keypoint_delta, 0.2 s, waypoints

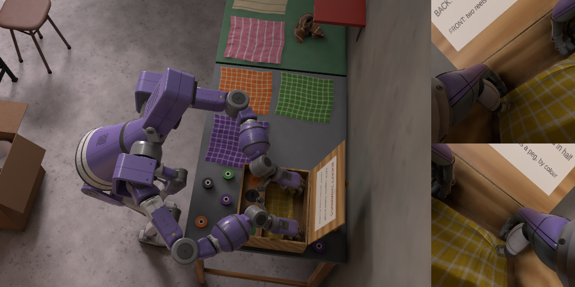R 280 1768 592, 23 97 -4, 96 -23 -14, 23, tips 15 28 124, 21 65 126, 4 65 125, -13 65 122. L 304 1768 768, 23 97 -3, -96 23 13, 23, tips 15 -28 124, 21 -66 125, 4 -66 125, -13 -66 122. Base. Camera 2583, -1 87 49, 100 1 0

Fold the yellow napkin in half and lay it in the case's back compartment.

R498496500504499499496501501t500501501i500500500m500500500r500500500 L501496500502499499494501501t500501500i500500500m500500500r500500500 B500500500
